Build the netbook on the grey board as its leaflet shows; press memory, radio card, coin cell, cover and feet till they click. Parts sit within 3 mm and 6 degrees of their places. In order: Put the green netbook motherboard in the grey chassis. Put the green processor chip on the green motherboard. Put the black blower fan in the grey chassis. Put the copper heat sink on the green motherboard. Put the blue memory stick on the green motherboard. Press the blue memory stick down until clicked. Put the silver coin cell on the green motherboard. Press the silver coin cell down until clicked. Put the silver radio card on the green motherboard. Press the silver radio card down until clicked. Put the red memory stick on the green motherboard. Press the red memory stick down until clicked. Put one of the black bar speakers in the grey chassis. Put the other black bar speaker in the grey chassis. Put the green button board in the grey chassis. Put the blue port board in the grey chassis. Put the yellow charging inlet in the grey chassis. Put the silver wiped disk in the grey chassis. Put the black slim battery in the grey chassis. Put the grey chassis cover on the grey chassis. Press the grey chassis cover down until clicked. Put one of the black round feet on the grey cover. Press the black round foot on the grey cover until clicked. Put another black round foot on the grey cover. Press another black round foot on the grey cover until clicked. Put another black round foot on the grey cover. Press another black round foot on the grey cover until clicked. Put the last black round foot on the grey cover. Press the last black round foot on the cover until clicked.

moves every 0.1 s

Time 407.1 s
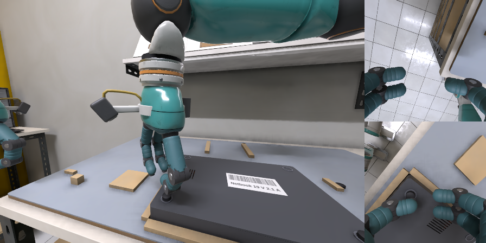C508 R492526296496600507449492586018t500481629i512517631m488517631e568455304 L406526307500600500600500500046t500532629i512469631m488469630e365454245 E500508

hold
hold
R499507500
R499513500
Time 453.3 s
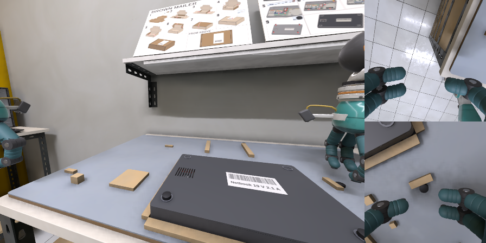C508 R584530307500600499558501581035t500471629i512523631m488523631e633449254 L406525307500600500600500500046t500532629i512469631m488469630e365453245 E500508

Rt500506500m500496499
Rt500506500i500497500m500497500
Rm500498500
Rt500504500
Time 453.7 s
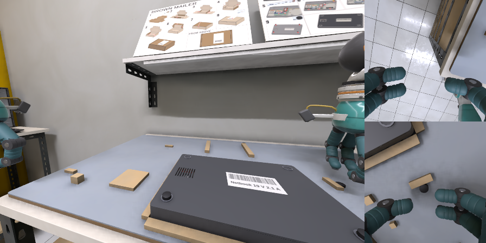C508 R584530307500600499558501581026t500477629i512519631m488520630e633449254 L406525307500600500600500500046t500532629i512469631m488469630e365453245 E500508

Rt500500499i500498499
Rt500503498i500496498m500496498
Rt500501500i500499500m500499500
Ri500501501
Ri500502501m500502501
hold
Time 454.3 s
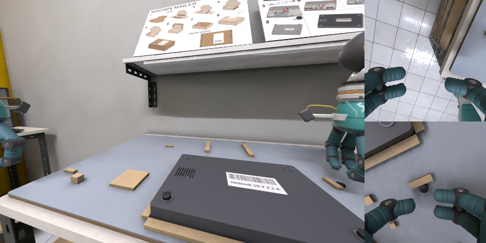C508 R584530307500600499558501581022t500479629i512518631m488518630e633449254 L406525307500600500600500500046t500532629i512469631m488469630e365453245 E500508

R500501500
R500507500
R500515499
R500518500
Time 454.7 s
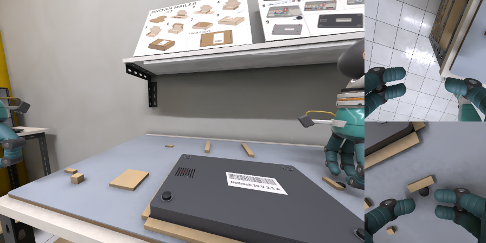C508 R584534306500600499558501581023t500479629i512519631m488519631e633450255 L406525307500600500600500500046t500532629i512469631m488469630e365453245 E500508

R500517500
R500511500
hold
Rt500506500i500495500m500495500
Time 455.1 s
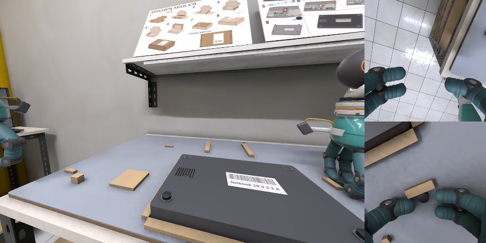C508 R584538307500600499558501581022t500479629i512519630m488519630e633452256 L406525307500600501600500500046t500532629i512469631m488469630e365453245 E500508

hold
hold
Ri500496500m500496500
Rt500503501i500496501m500496501
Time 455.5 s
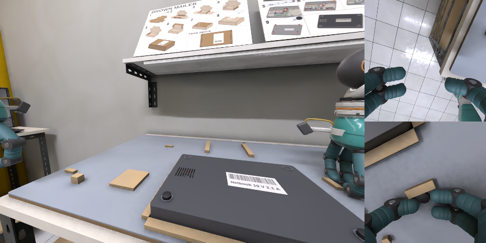C508 R584538306500600499558501581013t500484629i512514630m488514630e633452256 L406525307500600500600500500046t500532629i512469631m488469630e365453245 E500508

R500503500500500500500i500496501m500496501
Rt500504500i500496500m500495500
Rt500504500i500495500m500495500
Rt500504500i500495500m500495500
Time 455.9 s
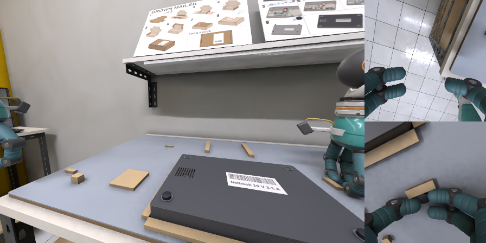C508 R584538306499600499558501581007t500486630i512511631m488509630e633452256 L406525307500600500600500500046t500532629i512469631m488469630e365453245 E500508

Rt500499500i500499500m500495500
Rt500500499m500500499
Rt500502499i500498499m500500499
R500502500
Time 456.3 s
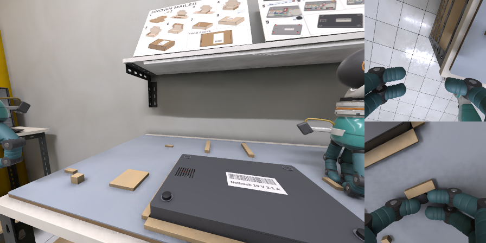C508 R584538307499600499558501581006t500486629i512511630m488507630e633452256 L406525307500600500600500500046t500532629i512469631m488469630e365453245 E500508

R500499500
R500493500
R500485500
R500480499i500497499
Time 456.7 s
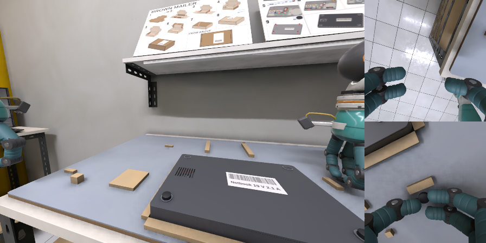C508 R584533306499600499558501581005t500486629i512511631m488507630e633451255 L406525307500600500600500500046t500532629i512469631m488469630e365453245 E500508

R500483500
R500488500
hold
hold
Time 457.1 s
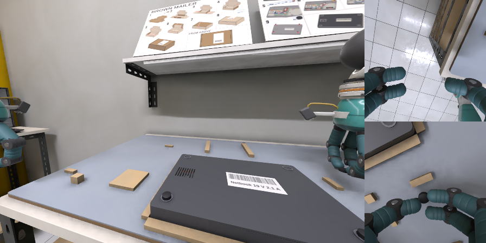C508 R584529306500600499558501581005t500486629i512511631m488507630e633449254 L406525307500600500600500500046t500532629i512469631m488469630e365453245 E500508

hold
R494500502500505500500
R486500504500511500500
R474500507500521500500e490501522
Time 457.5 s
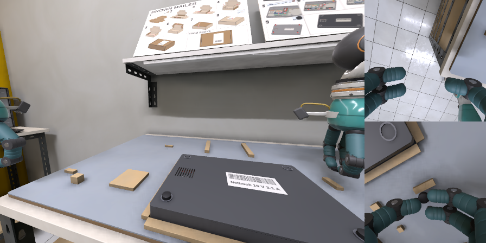C508 R580529307500600499567501574005t500486629i512511631m488507630e632450256 L406525307500600500600500500046t500532629i512469631m488469630e365453245 E500508

R464500509500530500500e486500529
R459500510500534500500e483505533
R461500509500533500500e481506532
R471501507500525500500
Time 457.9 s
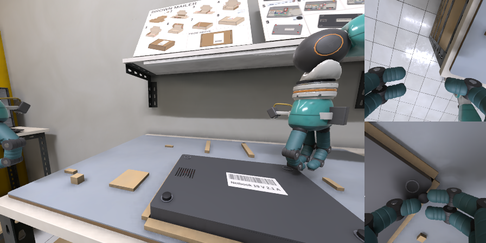C508 R563529311500600499593501536005t500486629i512511631m488507630e625452270 L406525307500600500600500500046t500532629i512469631m488469630e365454245 E500508

R482501505500515501500
R492502502500507501500
hold
hold
hold
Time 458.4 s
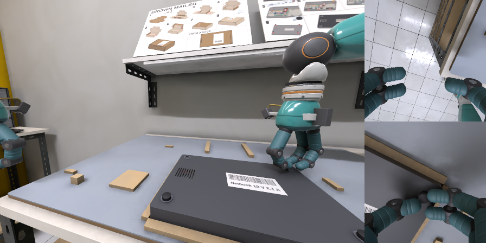C508 R560530312499600499596501527005t500486630i512511631m488507630e622453273 L406526307500600500600500500046t500532629i512469631m488469630e365454245 E500508

R500502499
R500503499
R500502499500500499500
hold
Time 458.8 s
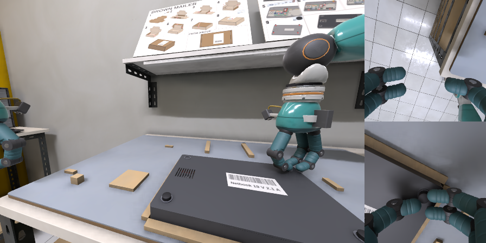C508 R560531312499600499596501527005t500486630i512511631m488507630e622453273 L406526307500600500600500500046t500532629i512469631m488469630e365454245 E500508

R500500500
hold
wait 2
R501500500500501500500
hold
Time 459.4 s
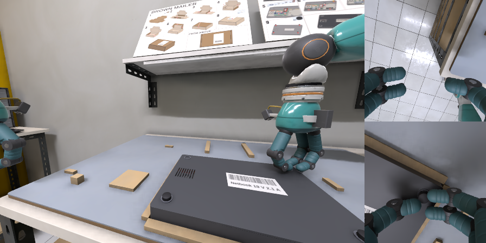C508 R560531312500600499596501527005t500486630i512511631m488507630e622453274 L406526307500600500600500500046t500532629i512469631m488469630e365454245 E500508

hold
hold
R500501500
R500502500i500498499
Rt500501500i500499500
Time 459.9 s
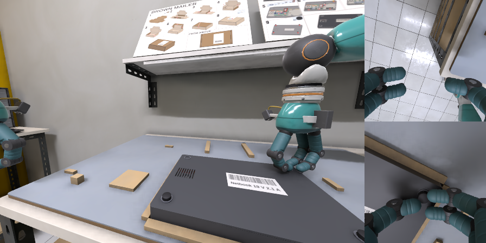C508 R560531312500600499596501526005t500486630i512511631m488507630e622453274 L406526307500600500600500500046t500532629i512469631m488469630e365454245 E500508

Rt500499500i500501500m500501500
Rt500497500i500502500m500503500
Rt500496500i500504500m500504500
Rt500495500i500505500m500505500
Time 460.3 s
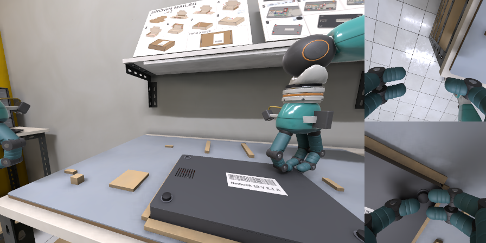C508 R560531312500600499596501526009t500484629i512512631m488509630e622453274 L406526307500600500600500500046t500532629i512469631m488469630e365454245 E500508

Rt500495500i500506500m500507500
Rt500498500i500504500m500506501
Ri500502500
Rt500501500
